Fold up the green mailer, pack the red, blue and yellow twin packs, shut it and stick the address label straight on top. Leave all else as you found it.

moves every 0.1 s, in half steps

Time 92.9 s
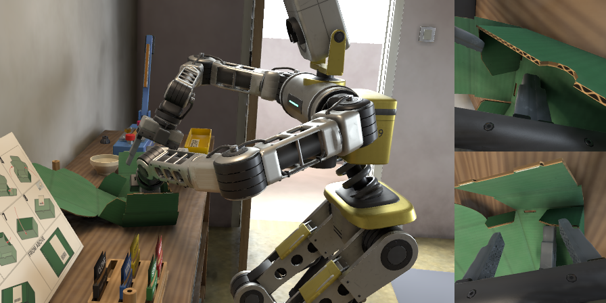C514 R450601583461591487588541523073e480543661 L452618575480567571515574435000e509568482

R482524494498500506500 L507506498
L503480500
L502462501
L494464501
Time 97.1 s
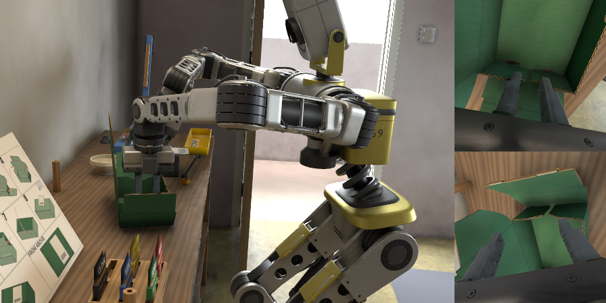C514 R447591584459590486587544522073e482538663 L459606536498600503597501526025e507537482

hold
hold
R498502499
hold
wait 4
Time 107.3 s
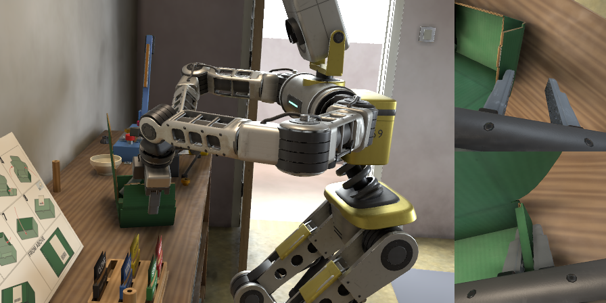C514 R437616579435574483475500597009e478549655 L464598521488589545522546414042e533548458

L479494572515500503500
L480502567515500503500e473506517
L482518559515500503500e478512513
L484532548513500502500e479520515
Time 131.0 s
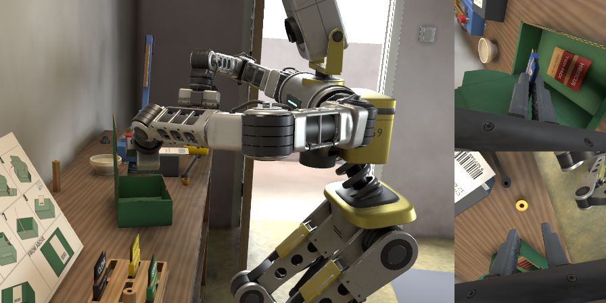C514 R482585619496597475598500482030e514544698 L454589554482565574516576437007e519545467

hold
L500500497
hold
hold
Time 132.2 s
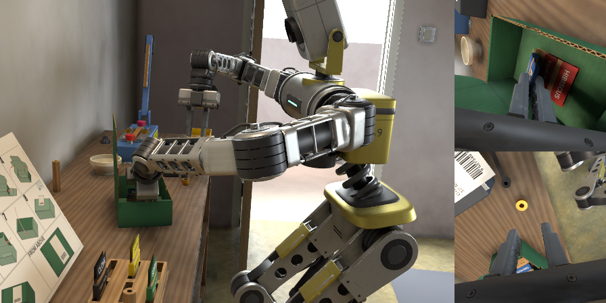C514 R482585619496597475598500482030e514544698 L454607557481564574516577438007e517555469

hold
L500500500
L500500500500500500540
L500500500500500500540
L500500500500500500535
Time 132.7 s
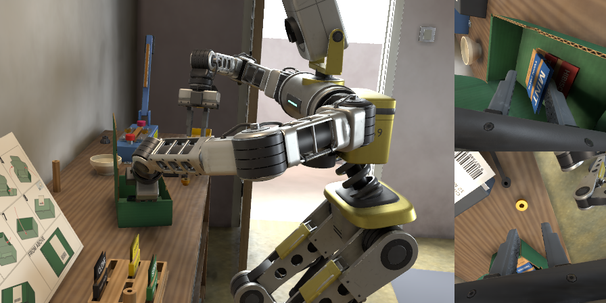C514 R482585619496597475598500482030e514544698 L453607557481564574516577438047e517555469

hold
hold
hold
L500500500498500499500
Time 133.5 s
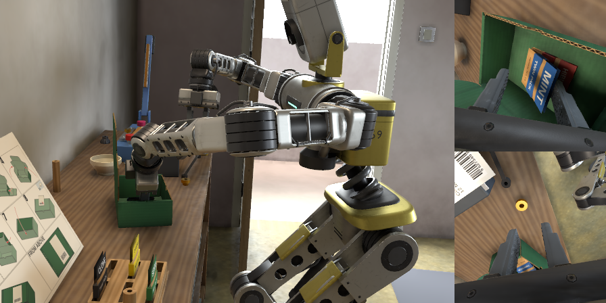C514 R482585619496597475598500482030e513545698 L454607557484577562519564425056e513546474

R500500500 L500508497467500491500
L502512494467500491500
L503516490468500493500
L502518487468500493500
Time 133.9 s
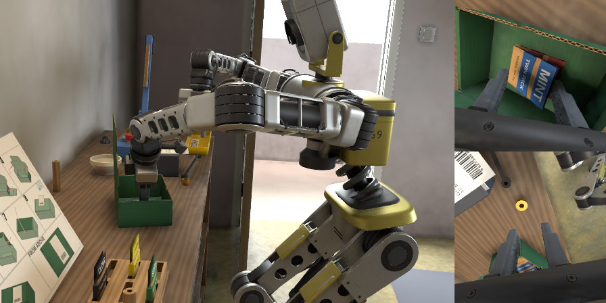C514 R482585619496597475598500482030e513545698 L454609556489589544522545414056e507538482

L503516485469500492500
L505508484472500491500
L503482490481502496500
L501458496
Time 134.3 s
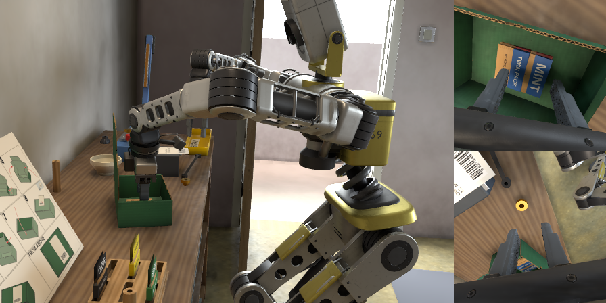C514 R482585619496597475598500482030e514545698 L454608553494597525523525406056e504533489

L500466500500500500500
L500488500
hold
hold
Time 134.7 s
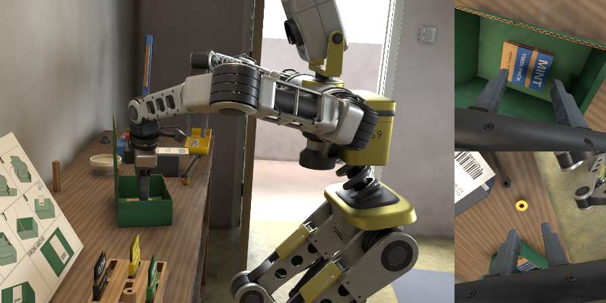C514 R482585619496597475598500482030e514545698 L454605553494597525524526406056e505531489

L500464500500500500475e507474500
L503428492
L516418452504500501500
L529430407510500503500
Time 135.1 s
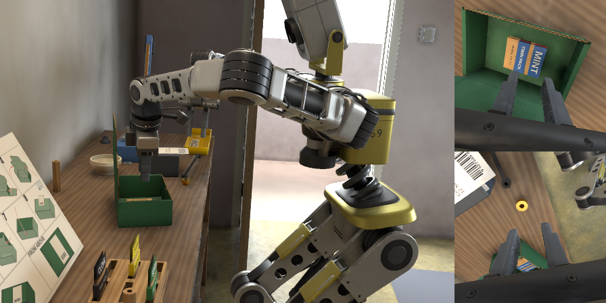C514 R482585620496597474598500482030e514545698 L457591546493596527524528407031e509525485

L536444377513500502500
L538456367512496501500e597510402
L531468367507480498500e591508423
L522478372500462493500e576504447
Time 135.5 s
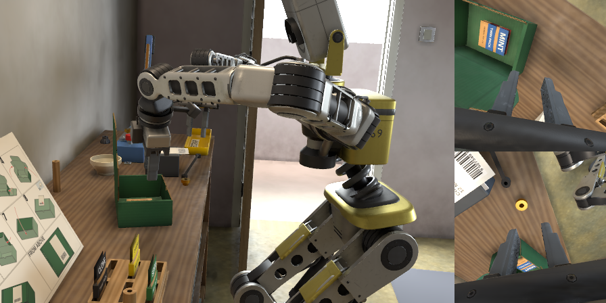C514 R482585619496597474598500482030e514544698 L464582518490594533533535412031e529526464

L510488386492444487500
L499494397486430482500
L494494404484426481500
L496494405484426481500
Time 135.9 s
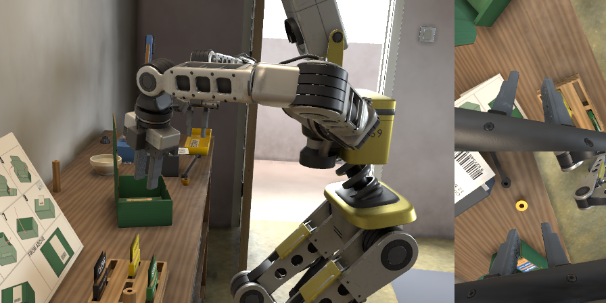C514 R482585619496597475598500482030e514544698 L464580496488598519575521438031e537525460

L498494404484426481500
L497498406484426481500
L499506410486430482500
L499522420487436483500e486520499
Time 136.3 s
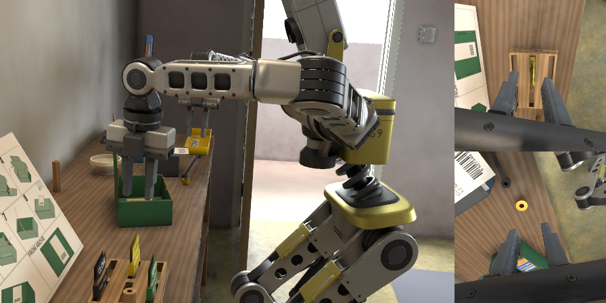C514 R482585619496597475598500482030e514544698 L464581476496600504599504485031e537524461

L500548446491458488500
L500568473494480495500
L499546492
L498516499500498500500
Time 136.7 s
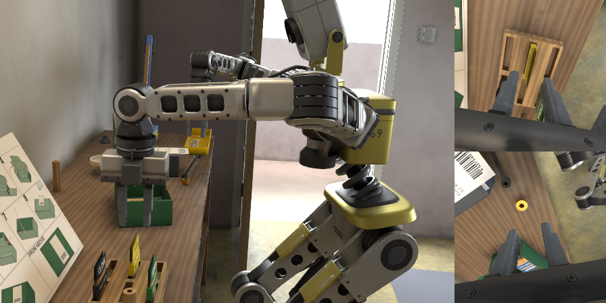C514 R482585619496597475598500482030e514544698 L464591470500600500600500499031e535529460

hold
hold
L499524502500500500497
L499548502
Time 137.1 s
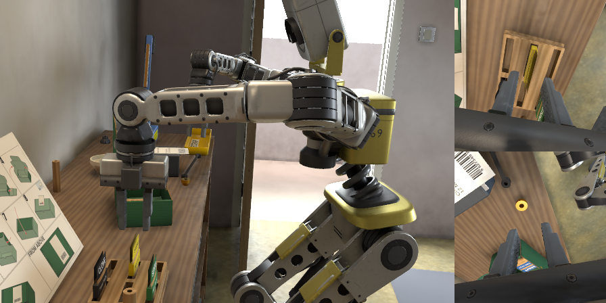C514 R482585619496597475598500482030e514544698 L464595471500600500600500500028e534530460

L500560500
L500556500499500502497
L500536500
L500512500500500500497
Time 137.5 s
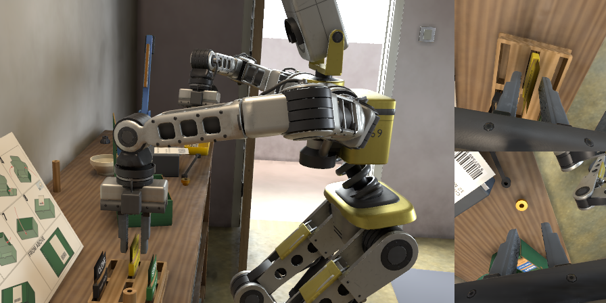C514 R482585619496597475598500482030e514544698 L463604471500600500600500500022e533534459

hold
L500498500500500500497
hold
L500500500500500500497
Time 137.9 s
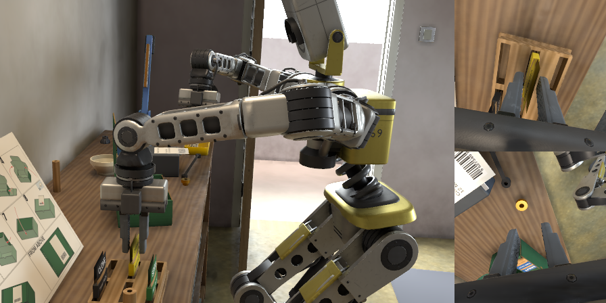C514 R482585619496597475598500482030e514544698 L464604471500600500600500500016e533534459

hold
L500500500500500500497
hold
L500500500500500500497
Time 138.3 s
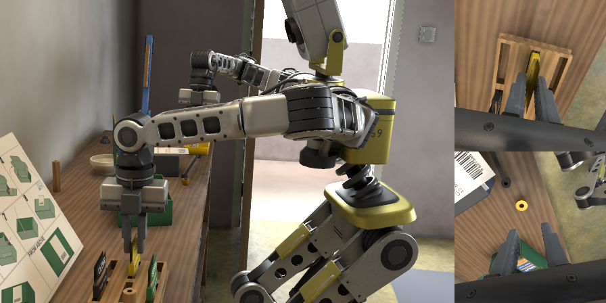C514 R482585619496597475598500482030e514544698 L464604471500600500600500500010e533534459

hold
L500500500500500500497
hold
hold
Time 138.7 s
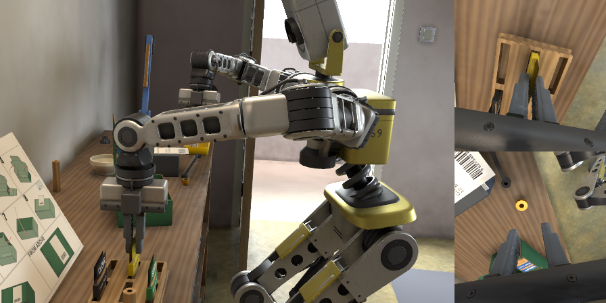C514 R482585619496597475598500482030e514544698 L463604471500600500600500500007e533534459

L500466500
L500428500
L500392500e510460507
L501380506502504501500e509454512
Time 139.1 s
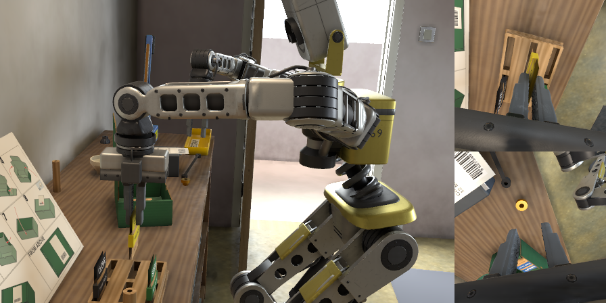C514 R482585619496597475598500482030e514544698 L463587471500600500600500500007e535529460

L500404530505526506500
L503446557509550512500
L504484575514566515500
L503506584514574518496
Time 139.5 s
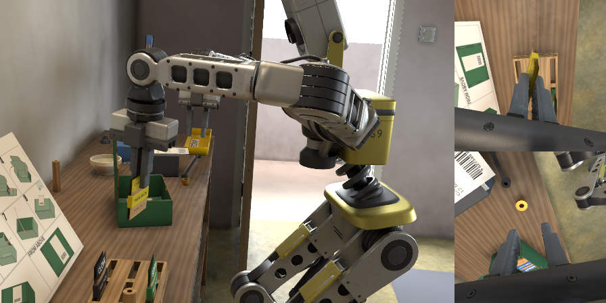C514 R482585619496597475598500482030e514545698 L464576481493599507595509469007e538526460

L503516587514576518500
L505516588516576519500e499514494
L508516588516576519500e497512498
L506516589516574519500
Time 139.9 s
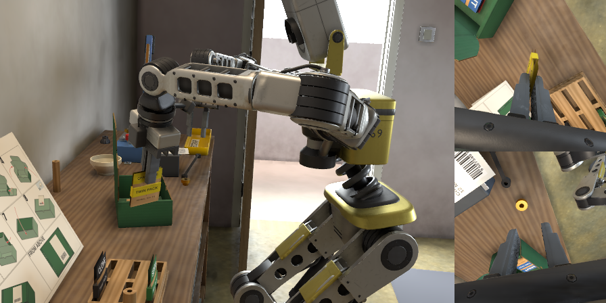C514 R482585619496597475598500482030e514544698 L465580500488596524560526425005e538529458

L500516597520566520508
L493518604526554519500
L481522613533532517500
L471522620538512513500e457528518
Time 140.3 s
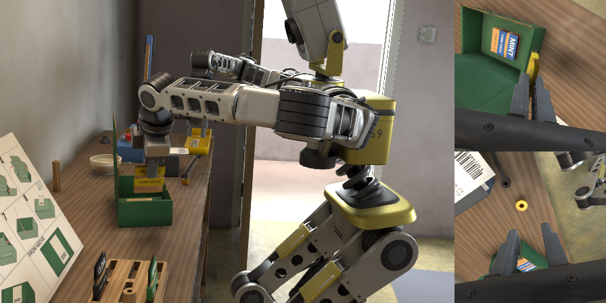C514 R482585619496597475598500482030e514545698 L463584523488588546523547415006e531535460

L464522623542502511500e453530523
L465522618542500511500e456540522
L468520601537498510500e462544522
L473514580530498507500e466536522
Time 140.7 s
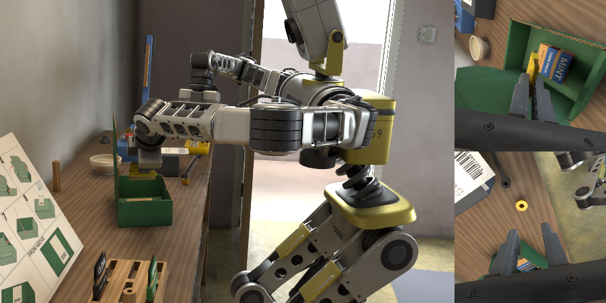C514 R482585619496597475598500482030e514545698 L456589550482568571516573434006e522543465

L484506545518498503500
hold
hold
L501500498500500500500
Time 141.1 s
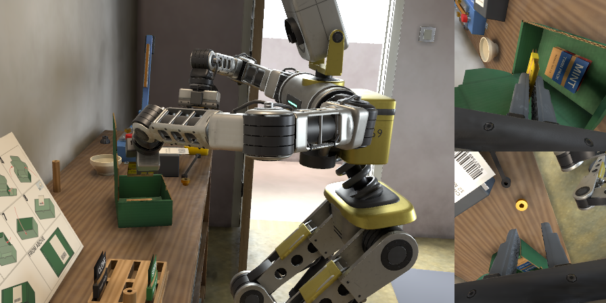C514 R482585619496597475598500482030e514544698 L454589554481564574516577438006e520545467

L500504500
L498524506
L497546510
L497556510
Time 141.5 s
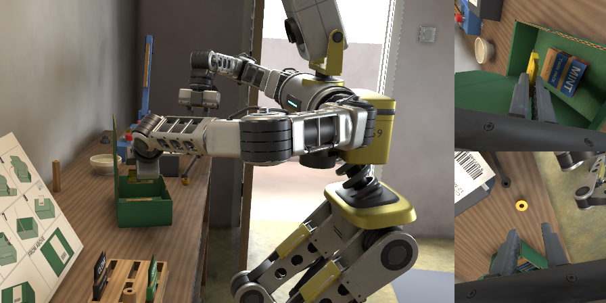C514 R482585619496597475598500482030e514544698 L454596555482564574516577438006e518548468

L497552508
L499544504
L499532502
L500518500
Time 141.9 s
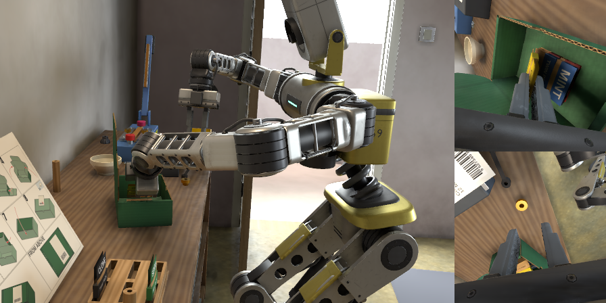C514 R482585619496597475598500482030e514544698 L454604556482564574516577438006e517553469

hold
hold
hold
L498498499500500500540
L498498499500500500540
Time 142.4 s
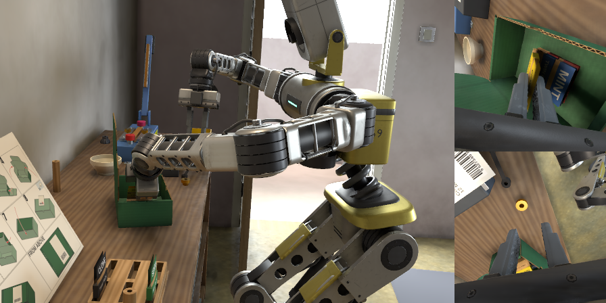C514 R482585619496597475598500482030e514544698 L454604556481564574516577438023e517553469

L500500500500500500533
hold
hold
L500500500
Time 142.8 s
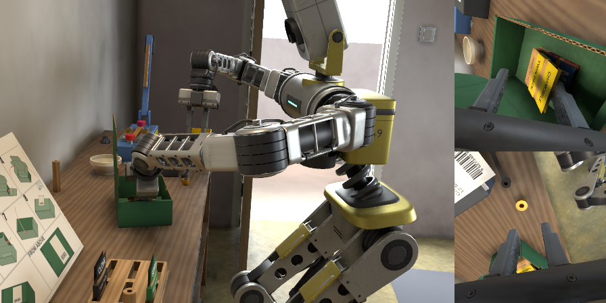C514 R482585619496597475598500482030e514544698 L454604556481564574516577438057e517553469

L499500502494500498500
L499500502481500496500
L500500503472500494500
L500500503469500492500e472442534
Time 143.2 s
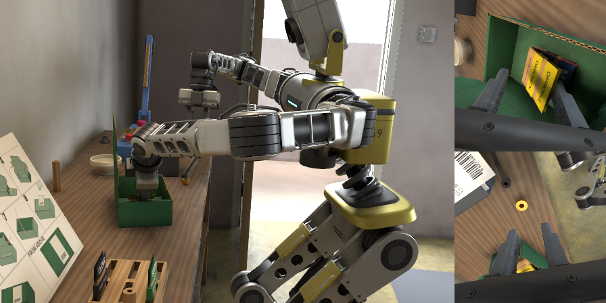C514 R482585619496597475598500482030e514544698 L454604556483573566518568429057e514547472

L501502498469500492500
L501508496468500493500
L502516491467500491500
L503518490469500492500
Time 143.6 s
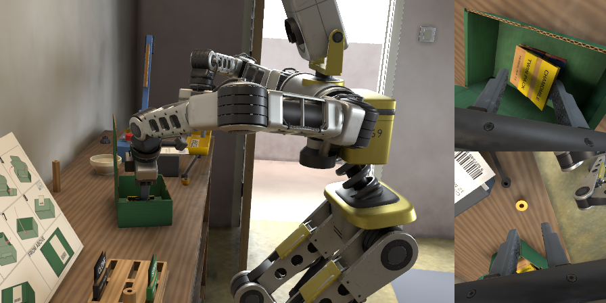C514 R482585619496597475598500482030e514544698 L454607555489589544522545414057e508538480

L503516485469500492500
L505514484468500493500
L502496487475500494500
L500466493
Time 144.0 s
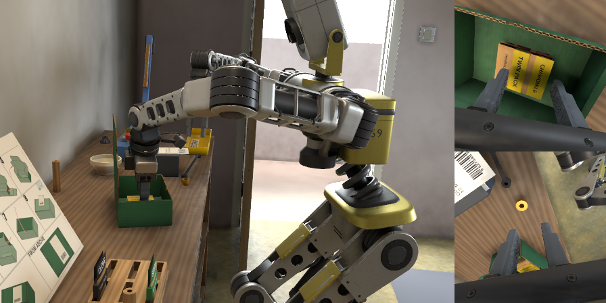C514 R482585619496597475598500482030e514544698 L455608552493596526524527407057e505532488

L500458497e508472503
Le506480502
L502496501
hold
hold
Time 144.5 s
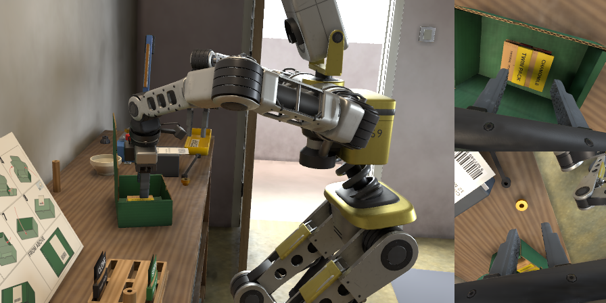C514 R482585619496597475598500482030e514545698 L455603552494597525524526406056e506528488

R470492483490498500521 L500468500500498500474
R437484464479496502500 L503438500501492498500
R412480448472496504500 L512440501504470491500
R396474439466496505500 L520460503510446480500
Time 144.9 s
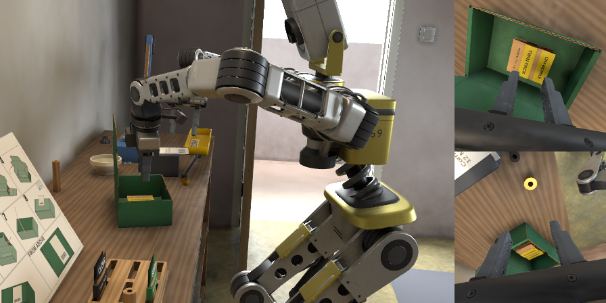C514 R470582613495592462599499484051e508545695 L456593552494596526534527410031e508524487

R390472434465496504500 L525478503513430475500
R389472435465496504500e444500454 L528490503513424475500
R386472439466498505500 L529494504513424475500e522476487
R383474443468502506500 L529492504513424475500e523472489
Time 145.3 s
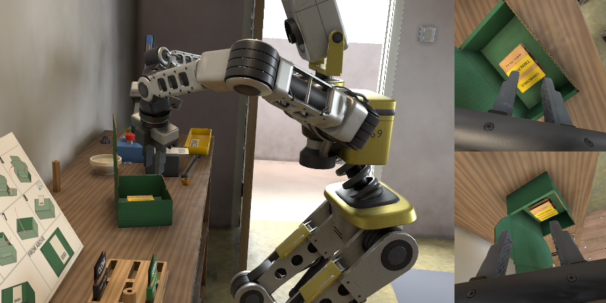C514 R446576599495580440599497488051e496545685 L462590553495594533580524444031e512519484

R381484452471508506500 L528492503515422473500e524474488
R381490462475514507500 L528494503515422473500e526474489
R394496472481518506500 L526498505513424475500e525474493
R414496479486516505500 L523506502512430477500e520476497
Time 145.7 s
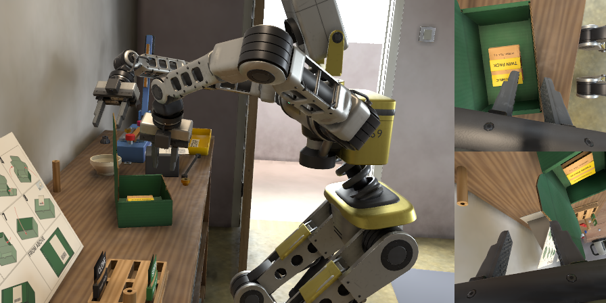C514 R422574590487567427598498480051e486548673 L468589554492592539600509500031e518513482

R451498489 L516530502509450482500e504490501
R482498497496504502500 L509552502504474491500e489512502
L504540501502490497500
hold
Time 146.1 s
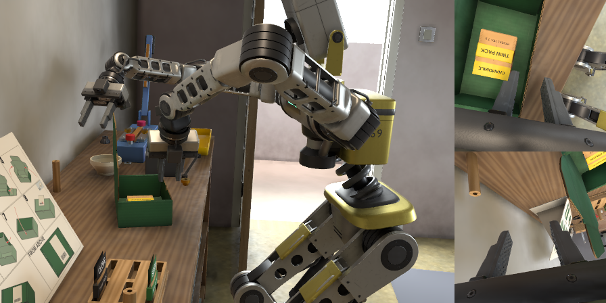C514 R415574589483564425597498476051e484549670 L470596554490591541597500525030e517514482

L498500499
hold
L500500500
hold
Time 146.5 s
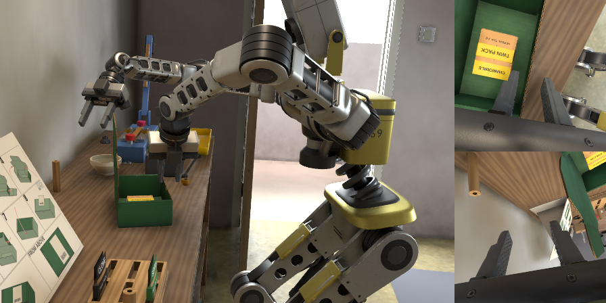C514 R415574589483564425597498476051e484549670 L470597554490591541597500525030e517514482

R501516498497500500500 L500512500
R500542497494500501500 L500538500e485526497
R501562496490500503500 L500556500e479544492
R501566496488500503500 L498558499e479548492
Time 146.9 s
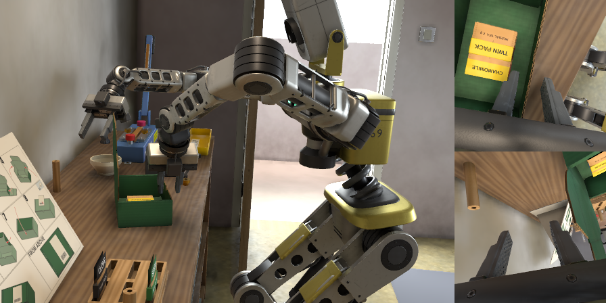C514 R416583588482560422597498476051e485554671 L470605554490591541597500524030e515519481

R500550497490500503500 L500542500e486534495
R500524497 L500520500e494516498
hold
hold
hold
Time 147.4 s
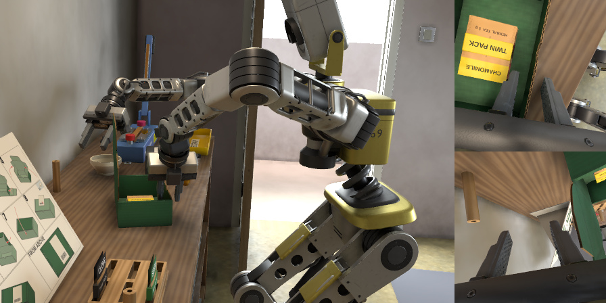C514 R416588588481558420597498476051e486558672 L470609554490590541597500525030e513524481

L500500500500500500470
hold
hold
hold
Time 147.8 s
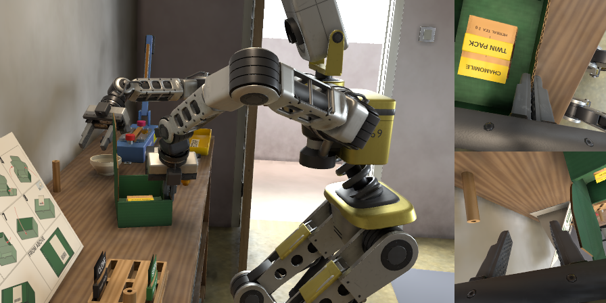C514 R416588588481558420597498476051e486558672 L470609554490590541597500525002e513524481

R513500502
R535498506500498500500
R551500505500494500500
R556500499500486500500
